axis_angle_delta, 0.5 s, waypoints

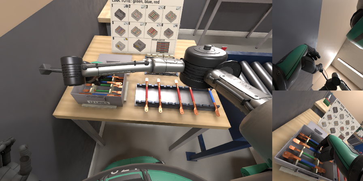R 471 86 90, 10 -2 -99, 96 -26 10, 0, tips 15 37 124, 16 57 125, 7 44 66, -10 40 58, -21 38 54. L 205 245 193, 65 -45 61, -16 -87 -46, 21, tips 15 -29 124, 21 -64 126, 4 -65 125, -12 -65 122, -28 -67 110. Base. Head -10 49. Camera 114 -13 481, 58 -11 -81, -17 -99 1

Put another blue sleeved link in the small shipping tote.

right position: 0.1 0.0 -3.8; rotation: 0.20 0.98 -0.03 0.5; thumb: 0.1 0.7 -0.2; index: 0.1 -0.7 -0.2; middle: 0.0 0.0 0.0; ring: 0.0 0.0 0.0; little: 0.1 0.0 0.0
left position: 0.0 0.0 0.0; thumb: 0.0 0.0 0.0; little: 0.0 0.0 0.0
